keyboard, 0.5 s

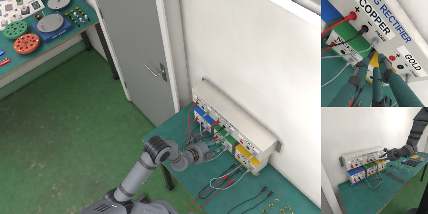R 100 1552 876, 71 47 53, 38 -88 28, 25. Base. Camera 2564, -11 80 59, 99 14 0

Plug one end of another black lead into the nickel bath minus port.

> d8 f106 s24 e1
